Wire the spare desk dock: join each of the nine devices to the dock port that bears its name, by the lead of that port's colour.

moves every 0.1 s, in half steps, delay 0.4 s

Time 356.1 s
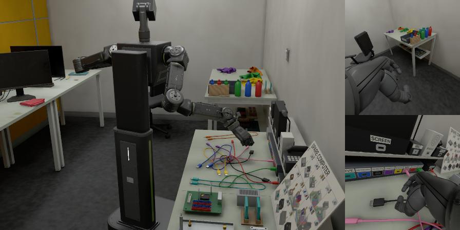C518 R593685688529592525565500424005t515527590i515552591m506537562r491534554l482533548e495620681 L440637885545587479458500409020t514483591i514438591m505464562r492466555l482467550e350601828

R478502595504434498500e530470479
R478526589504448500500e524502497
R476550577502464500500
R479562561502480500500
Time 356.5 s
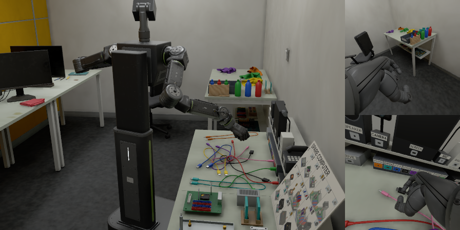C518 R589684706516592536591500459005t515527590i515552591m506537562r491534555l482533549e495614678 L440637885545587479458500409020t514483591i514438591m505464562r492466555l482467550e350601828

R483556544
R489536525
hold
hold
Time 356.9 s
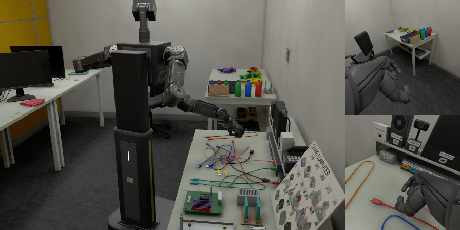C518 R584690721505591540599500488005t515527590i515552591m506537562r491534555l482533550e498617680 L440637885545587479458500409020t514483591i514438591m505464562r492466555l482467550e350601828

hold
hold
hold
R502500498
